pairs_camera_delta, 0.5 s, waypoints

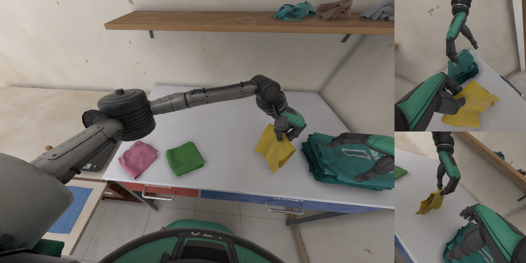R 432 84 383, -8 51 85, -23 -84 48, 88, tips 15 -5 125, 21 99 125, 4 98 125, -13 99 122, -28 99 105. L 294 24 457, 12 65 75, -99 3 13, 0, tips 16 -43 123, 21 -58 126, 5 -56 125, -12 -51 122, -27 -52 109. Base. Head 6 46. Camera 1353, -1 -65 -76

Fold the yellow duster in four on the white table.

R: grip=-1 thumb thumb_x=+0 thumb_y=+0 thumb_z=+0 index index_x=+0 index_y=+0 index_z=+0 middle middle_x=+0 middle_y=+0 middle_z=+0 ring ring_x=+0 ring_y=+0 ring_z=+0 little little_x=+0 little_y=+0 little_z=+0 | L: position x=-24 y=+17 z=+15 rotation rx=+7.2 ry=+3.8 rz=-4.5 thumb thumb_x=+3 thumb_y=-26 thumb_z=-13 index index_x=-1 index_y=+18 index_z=-7 middle middle_x=+0 middle_y=+8 middle_z=-4 ring ring_x=+0 ring_y=+1 ring_z=+0 little little_x=+0 little_y=+0 little_z=+0 | base forward=+0 left=+0 turn_left=+0.0
